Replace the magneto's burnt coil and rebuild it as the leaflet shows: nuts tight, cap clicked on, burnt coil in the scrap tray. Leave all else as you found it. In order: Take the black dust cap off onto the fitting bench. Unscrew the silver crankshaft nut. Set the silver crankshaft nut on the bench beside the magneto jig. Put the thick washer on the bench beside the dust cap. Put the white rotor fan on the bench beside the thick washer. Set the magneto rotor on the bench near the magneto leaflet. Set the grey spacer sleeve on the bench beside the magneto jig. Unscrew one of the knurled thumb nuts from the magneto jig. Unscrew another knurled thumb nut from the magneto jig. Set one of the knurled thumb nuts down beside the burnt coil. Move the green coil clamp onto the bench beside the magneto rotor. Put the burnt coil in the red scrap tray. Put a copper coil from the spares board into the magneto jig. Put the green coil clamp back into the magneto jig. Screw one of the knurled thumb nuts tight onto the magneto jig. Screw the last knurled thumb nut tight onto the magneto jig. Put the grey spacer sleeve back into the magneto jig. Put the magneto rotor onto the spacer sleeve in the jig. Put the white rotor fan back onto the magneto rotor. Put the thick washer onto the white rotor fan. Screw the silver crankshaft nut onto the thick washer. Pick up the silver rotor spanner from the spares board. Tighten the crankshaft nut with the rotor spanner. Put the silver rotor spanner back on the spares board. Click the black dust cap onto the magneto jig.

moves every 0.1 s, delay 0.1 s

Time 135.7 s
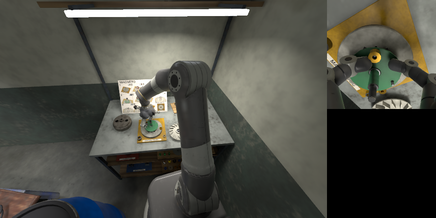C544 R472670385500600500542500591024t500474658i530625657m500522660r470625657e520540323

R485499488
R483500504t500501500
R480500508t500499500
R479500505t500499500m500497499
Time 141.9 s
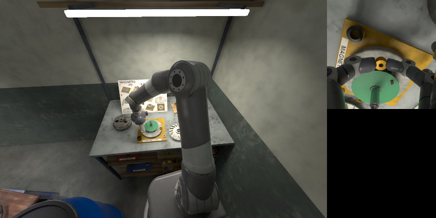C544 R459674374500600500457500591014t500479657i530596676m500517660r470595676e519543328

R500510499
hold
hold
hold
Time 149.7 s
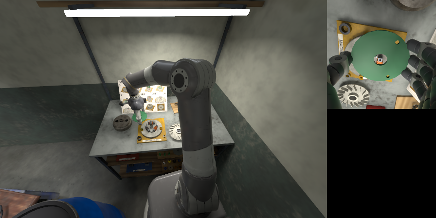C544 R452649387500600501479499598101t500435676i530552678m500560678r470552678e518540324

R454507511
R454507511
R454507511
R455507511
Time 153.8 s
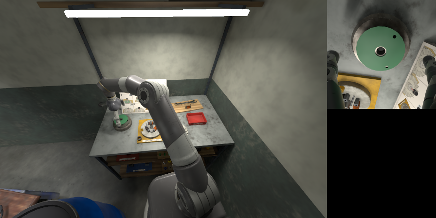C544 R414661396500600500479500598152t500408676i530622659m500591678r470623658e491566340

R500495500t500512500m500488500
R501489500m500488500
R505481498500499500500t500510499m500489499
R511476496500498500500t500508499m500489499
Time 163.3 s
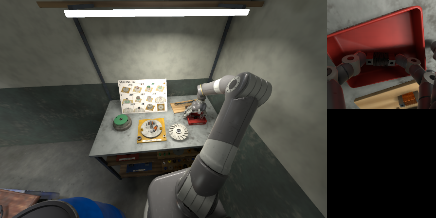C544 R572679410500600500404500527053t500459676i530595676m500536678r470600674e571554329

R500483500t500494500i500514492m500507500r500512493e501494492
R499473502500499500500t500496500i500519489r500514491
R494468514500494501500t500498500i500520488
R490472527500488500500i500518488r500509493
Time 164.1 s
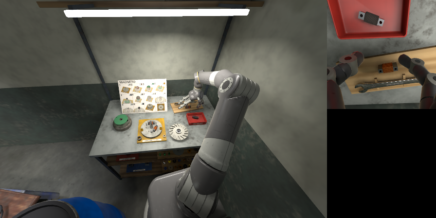C544 R564665432499600499400499492064t500455676i530623658m500542678r470623658e568562339

R488503532501486499500
R493503520501491499500i500501499
R497501509501496500500
R500500503
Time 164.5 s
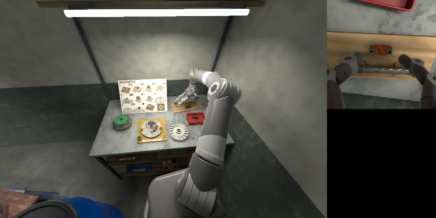C544 R561666442500600500403500477064t500455676i530624657m500542678r470625657e565570347

hold
R500500500500500500500
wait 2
R500506499
R500513499
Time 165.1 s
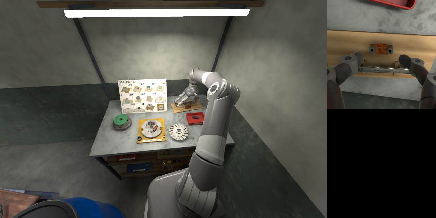C544 R561667442500600500403500477064t500455676i530624657m500542678r470625657e565570347

R500520499
R500522499
R500519500
R500513500
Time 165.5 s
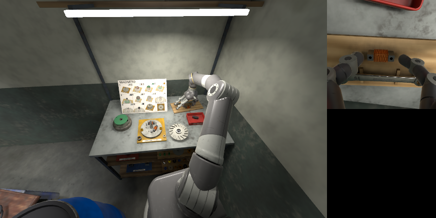C544 R561676442500600500403500477064t500455676i530624657m500542678r470624657e566574349

R500506500
hold
hold
Rt500504500m500496500
Rt500505500m500495500
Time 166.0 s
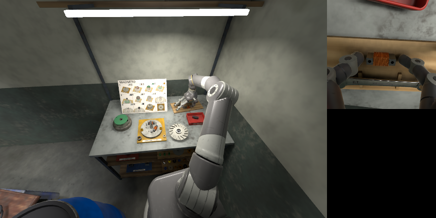C544 R561678442500600500403500477063t500455676i530624657m500542678r470624657e566574349

Rm500495500
Rt500505500m500495500
Rt500505500m500495500
Rt500505500m500495500
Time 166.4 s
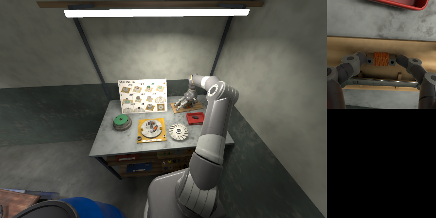C544 R561678442500600500403500477052t500460676i530624657m500536678r470624657e566574349

Rt500499500m500499500
Rt500504499i500498502m500492498r500498501
Rt500509498i500495504m500485496r500493506
Rt500514497i500493506m500480494r500493506
R500499500i500492506r500492506
R500492500t500514497i500492506m500481495r500492506
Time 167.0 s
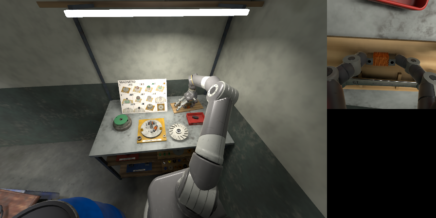C544 R561678442500600500403500477048t500462676i530619661m500534678r470619662e566574349

R498484499i500492506r500492506
R492473494500503500500i500492505r500492505e498485491
R485468488500506500500i500492505r500492505e496477487
R474473480500510500500i500492505r500492505e491471483
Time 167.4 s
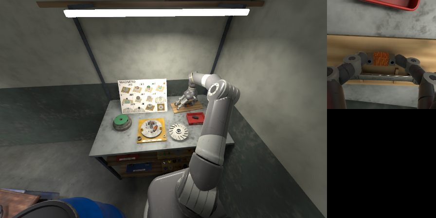C544 R558669440500600500402500480048t500462676i530610668m500534678r470609669e565567345

R463483474500513500500i500492505r500492505e487470482
R459488471499515500500i500492504r500492505e485472482
R460488470499515500500i500492504r500494503e484474482
R460489470500515500500i500493504
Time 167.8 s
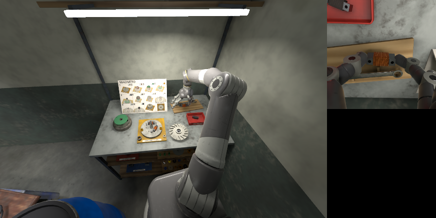C544 R543662428500600500400500501048t500462676i530600673m500534678r470600674e558554337

R459489470500515500500
R459489470499515501500r500498501
R459489471499515501500
R460489471499515500500
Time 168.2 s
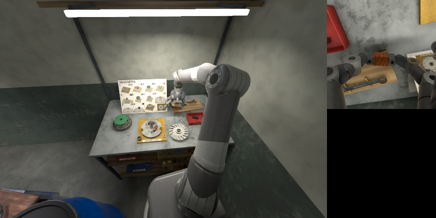C544 R524657415500600501403500524048t500462676i530595676m500534678r470597676e550544328

R459488470499514500500
R459488470500514501500
R460489470500515501500
R460489471499515500500
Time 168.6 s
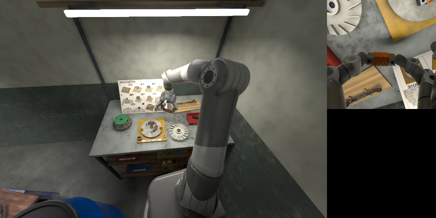C544 R506652402500600501411500546048t500462676i530595677m500534678r470596676e540537320

R459489471499515500500e486491485
R459489471499515501500
R461489470500514501500
R460489471500514500500
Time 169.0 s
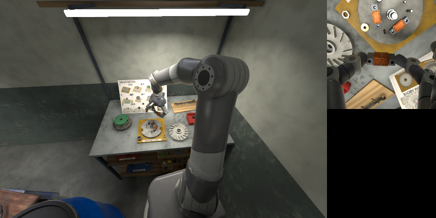C544 R488647389500600500425500566048t500462676i530595677m500534678r470596676e533533312

R460492471499515500500
R465505475499513501500
R473521480500510501500
R486536489
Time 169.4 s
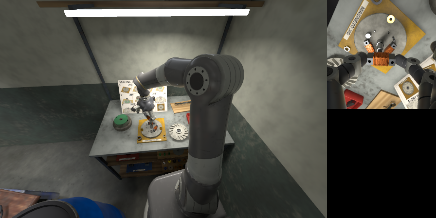C544 R472647377500600500440500580048t500462676i530595677m500534678r470596676e527532311

R496544497
R500538501
R500526500
R500513499500500500500
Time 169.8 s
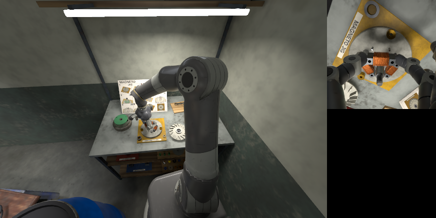C544 R469664375500600500442500581048t500462676i530595677m500534678r470596676e525537319

R501504500
hold
hold
hold
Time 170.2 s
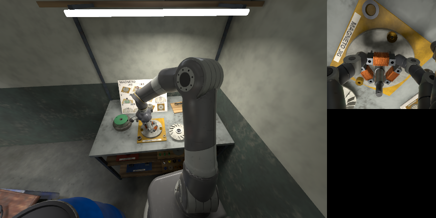C544 R469666375500600500442500581048t500462676i530595677m500534678r470596676e525537320

R501503500
R501506500
R500508500
R500509500
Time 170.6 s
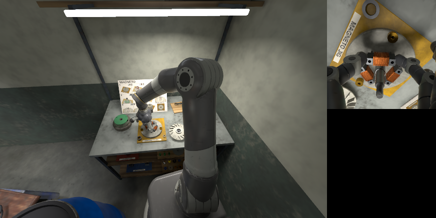C544 R469668375500600500442500581048t500462676i530595677m500534678r470596676e524538321

R500509499
R501507500
R501505501
hold
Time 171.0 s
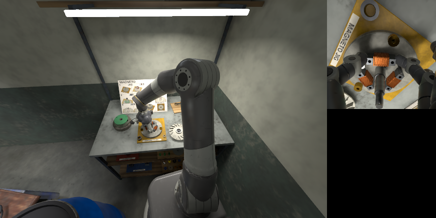C544 R469672375500600500442501582048t500463676i530595677m500534678r470596676e524539323

hold
hold
Rt500507499m500490498
R501500500t500499500m500499500
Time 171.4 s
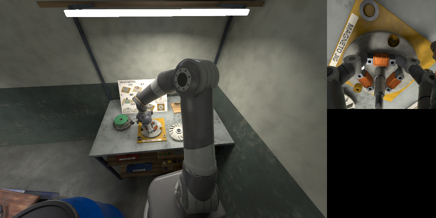C544 R469672375500600500442500582048t500462676i530595677m500534678r470596676e524539323

R501499500t500498500m500501500
Rt500497500m500502500
R501498501500500500500t500496500m500503500
R502494501t500493500i500509496m500506500r500508496
R502484501t500493500i500517491m500506500r500517490
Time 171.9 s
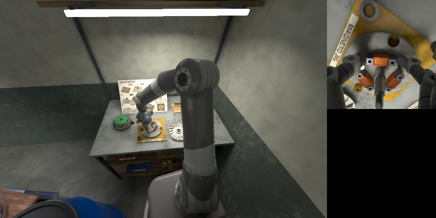C544 R469671375500600500442500582053t500460676i530595677m500537678r470596676e524539323

R501473501501500501500t500493500i500521487r500521487
R500460500t500497500i500517488m500502500r500520486e509487478
R497453500t500501500i500514489r500514490
R486460505500503500500t500502500i500509492r500508493
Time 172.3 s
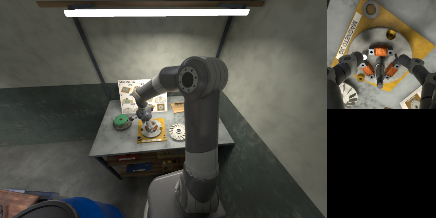C544 R469657375499600501443498582065t500453676i530616664m500542678r470618663e527533313

R471473511500506500500i500506495r500504496
R459491516500508500500i500503497r500503498
R453506518500509500500
R451512518500510500500
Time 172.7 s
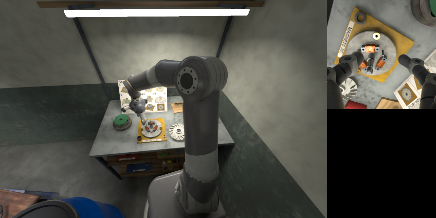C544 R456648381499600502451498587064t500455676i530624658m500542678r470622660e520538320

R450513518500510500500r500502498
R451512519501510500500
R451513519501510501500i500501500
R452512518501510501500
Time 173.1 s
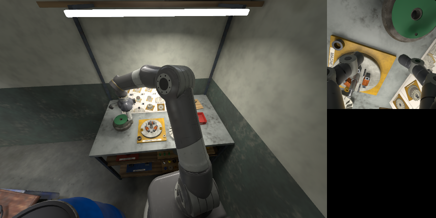C544 R434654389500600501465499594064t500455676i530624657m500542678r470625657e504551332

R456511517501509501500
R465509513501507501500
R476506509501505501500
R488502505
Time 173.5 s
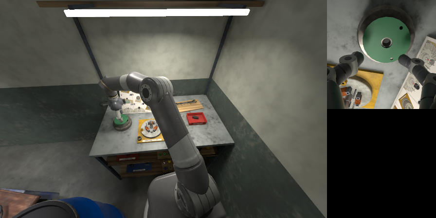C544 R417658395500600501477499597064t500455676i530625657m500542678r470625657e492562337

R496500502
hold
R500500500501500500500
hold
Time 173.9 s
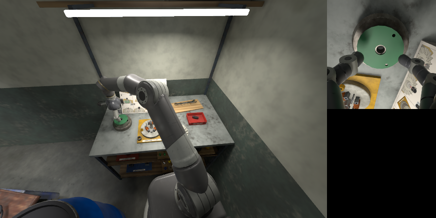C544 R414659396499600502479498598064t500455676i530625657m500542678r470625657e491563338

hold
Rm500501500
Rt500493502i500495504m500507502r500495504
Rt500478505i500484512m500522504r500485512
Rt500462503i500475517m500538502r500473518
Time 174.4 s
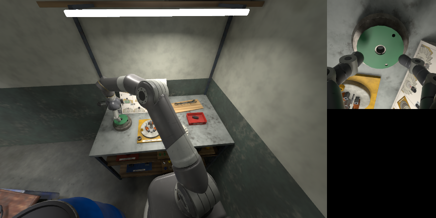C544 R414659396500600502479498598070t500452677i530622659m500546679r470623658e491563337

Rt500460499i500471517m500539499r500471518
Rt500471496m500524497r500478511
Rm500514496
Rt500492497m500506498
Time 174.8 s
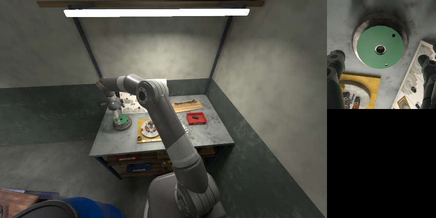C544 R414659396500600502479498598149t500412678i530593677m500585680r470593677e491563337

hold
R500501500t500501499i500495501m500496500r500495501
R500505500t500511499i500487500m500488500r500487500
R500511500t500512500
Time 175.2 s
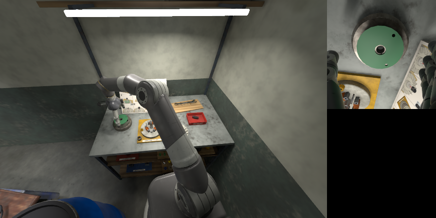C544 R414659396500600502479498598152t500409676i530589678m500587679r470588678e491563338

R500517500t500510499i500490499m500490499r500489499e501507507
R500521500t500508500i500491500m500491500r500496500
R501518500t500507500i500495500m500496500r500495500
R501512500t500506500i500495500m500496500r500495500
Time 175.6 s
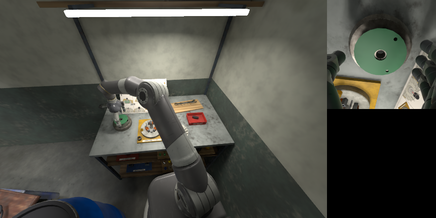C544 R414667396500600502479498598128t500422676i530574678m500573678r470575678e490566340

R501505500t500498500i500499500m500498500r500496500
Rt500498500i500498500
R500500500t500501500i500499500m500500499
Rt500506501i500496501m500496501r500496501
Rt500504499i500496500m500496500r500495500
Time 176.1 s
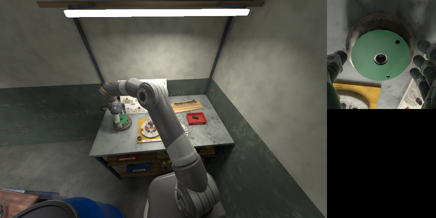C544 R414669396500600502479498598123t500425676i530571678m500571678r470571678e490567340

Rt500504499i500495500m500494500r500495500
Rt500503499r500496499
Rt500503500i500496500m500495500r500495500
Rt500503500i500496500m500495500r500495500
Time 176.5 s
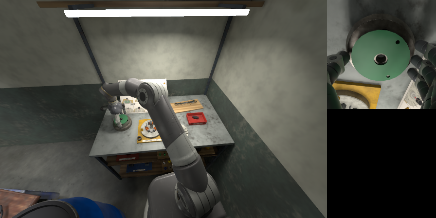C544 R414669396500600502479498598112t500430676i530566678m500565678r470565678e490567340

Rt500504500i500495500m500495500r500494500
Rt500504500i500496500m500495500r500495500
Rt500505500i500495500m500495500r500495500
Rt500499500i500495500m500499500r500494500
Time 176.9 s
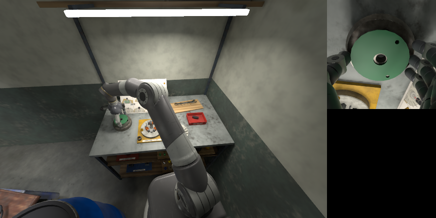C544 R414669396500600502479498598105t500432676i530561678m500561678r470559678e490567340

Rt500499500i500495500
Ri500495500r500495500
Ri500495500r500495500
Ri500495500r500495500
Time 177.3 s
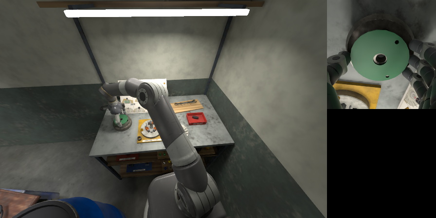C544 R414669396500600502479498598106t500431676i530556678m500561678r470553678e490567340

Ri500495500r500495500
Ri500495500r500501500
Ri500495500r500501500
Rt500508500i500499500m500499500r500499500
Rt500515500i500497500m500495500r500495500
